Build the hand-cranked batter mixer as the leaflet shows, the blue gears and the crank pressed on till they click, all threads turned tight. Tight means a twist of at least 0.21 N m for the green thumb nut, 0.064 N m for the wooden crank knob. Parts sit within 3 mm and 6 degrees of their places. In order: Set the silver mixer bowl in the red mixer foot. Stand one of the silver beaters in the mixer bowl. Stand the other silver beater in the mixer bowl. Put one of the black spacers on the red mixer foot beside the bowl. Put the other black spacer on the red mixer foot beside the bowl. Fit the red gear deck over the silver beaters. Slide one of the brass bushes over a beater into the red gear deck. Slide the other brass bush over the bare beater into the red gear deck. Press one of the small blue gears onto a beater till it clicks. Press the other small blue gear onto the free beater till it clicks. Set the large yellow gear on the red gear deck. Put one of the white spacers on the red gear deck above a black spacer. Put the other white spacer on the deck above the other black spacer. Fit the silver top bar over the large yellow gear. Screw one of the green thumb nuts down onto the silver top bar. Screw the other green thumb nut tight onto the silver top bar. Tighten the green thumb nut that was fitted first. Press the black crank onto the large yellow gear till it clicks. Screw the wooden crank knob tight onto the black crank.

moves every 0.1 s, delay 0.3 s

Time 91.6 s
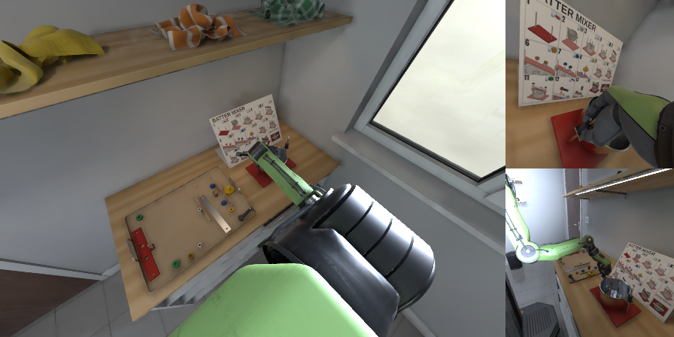C552 R506666389497600503521497598010t515533624i524558625m506558625r490544556e549621305 E459553

R500500499t500499500i500501500m500501500
Rt500498500i500502500m500502500
Rt500497500i500503500m500503500
R500500500t500496500i500504500m500504500
Rt500491500i500512499m500512500r500498504
Rt500493500i499510500m500510500r500497506
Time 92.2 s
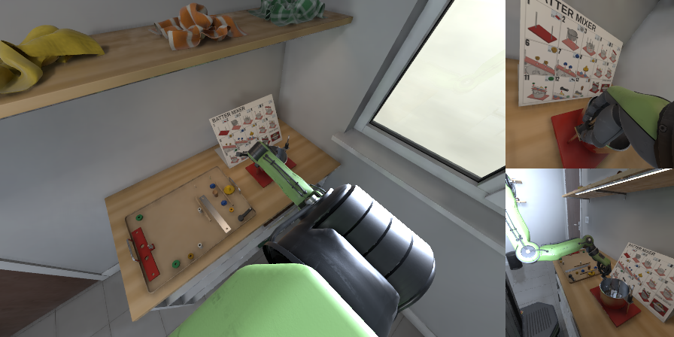C552 R506666389497600503521497598014t515531624i524561626m506560625r490544556e550621305 E459553

Ri499506500m500506500r500498507
R500498500r500499506
R500489500500503500500
R500478500500505500500r500500503
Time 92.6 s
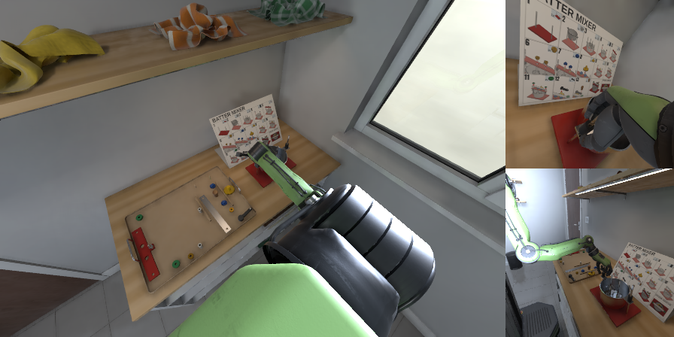C552 R506666389497600503521498598033t515523624i524571625m506571625r490541560e550621305 E459553

R499469500500507500500
R499468500500507500500r500500501
R500471500500506500500
R500475500500505500500
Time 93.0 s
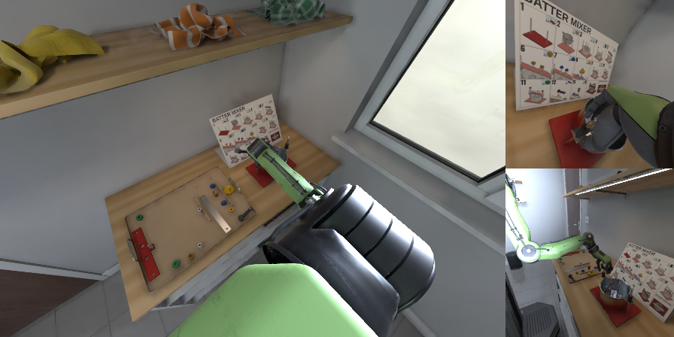C552 R506660389497600503525497597034t515522624i523571626m506571625r490541565e550621306 E459553

R500480500500504500500
R500484500500504500500
R500490500
hold
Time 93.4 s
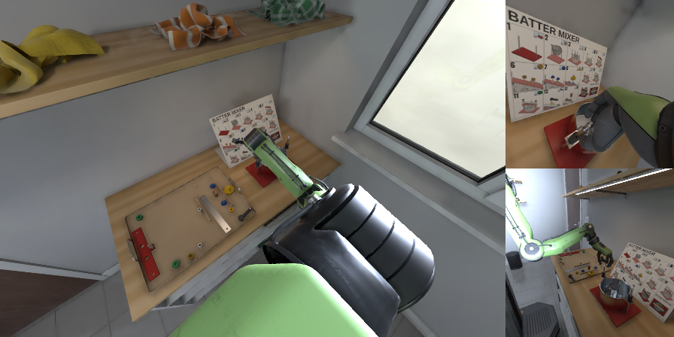C552 R506649389498600504533497594034t515522624i523571626m506571625r490541566e549619310 E459553

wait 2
Rt500499500i500501500
Rt500493502i499509502m500491495
Rt500481502i496521502m499479480
Rt500472500i495529499m500473461
Rt500474497i494524496m501482460
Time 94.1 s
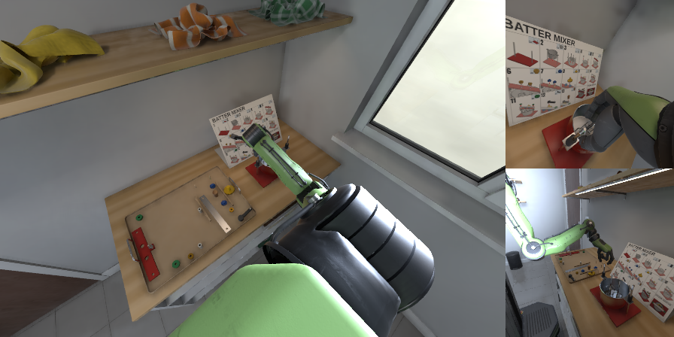C552 R506645389498600504536497593034t515522624i523571626m506571625r490541566e548618312 E459553

Ri495514496m501495472
Rt501492498m501500487
Rm500500495
Rt500499500
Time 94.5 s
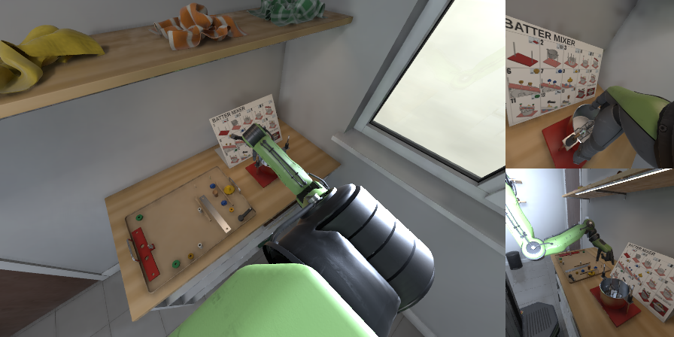C552 R506645389498600504536497593061t515495625i518601626m506543588r490541566e548618312 E459553

R502498495t500511502i500492502m500500499
R506495484501500499500i500488502
R512496471502500498500t500514501i500488501
R517504461501501498500i500489495
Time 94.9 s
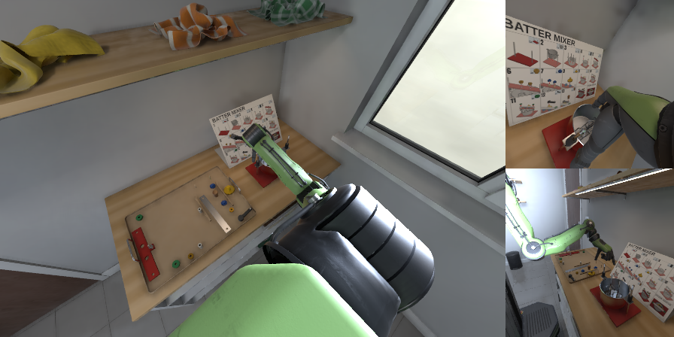C552 R506645389498600504536497593072t515488623i515606624m506543575r490541566e548618312 E459553

R518512457499501498500i500489489
R516516460497502499500t500501497i501487483
R513516466497502499500t500506492i501490487
R511516472497502500500t501511484i501491493
